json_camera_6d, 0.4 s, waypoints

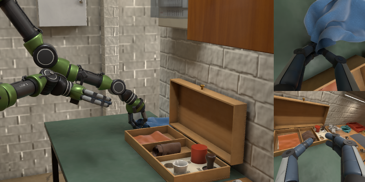R -114 41 1352, 95 31 -8, -6 -6 -100, 32, tips 0 -25 145, 12 24 147, -12 24 147. L 11 170 1738, 15 86 48, 98 -8 -17, 0, tips 0 4 146, 12 -4 148, -12 -4 147. Base. Camera 586, 0 -97 -23
{"right": {"position": [-0.114, 0.041, 1.352], "rotation": [0.319, -0.947, 0.041, -0.062, -0.064, -0.996], "gripper": 0.032, "thumb": [0.000, -0.025, 0.145], "index": [0.012, 0.024, 0.147], "middle": [-0.012, 0.024, 0.147]}, "left": {"position": [0.011, 0.170, 1.738], "rotation": [0.104, -0.497, 0.861, 0.983, -0.082, -0.166], "gripper": 0.000, "thumb": [0.000, 0.004, 0.146], "index": [0.012, -0.004, 0.148], "middle": [-0.012, -0.004, 0.147]}, "base": [0.000, 0.000, 0.000]}

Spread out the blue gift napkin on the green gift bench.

{"right": {"position": [-0.114, 0.041, 1.351], "rotation": [0.319, -0.947, 0.041, -0.062, -0.064, -0.996], "gripper": 0.032, "thumb": [0.000, -0.026, 0.145], "index": [0.012, 0.024, 0.147], "middle": [-0.012, 0.024, 0.147]}, "left": {"position": [0.011, 0.131, 1.729], "rotation": [0.104, -0.497, 0.861, 0.983, -0.082, -0.166], "gripper": 0.000, "thumb": [0.000, -0.020, 0.131], "index": [0.012, 0.017, 0.136], "middle": [-0.012, 0.015, 0.137]}, "base": [0.001, 0.000, 0.000]}
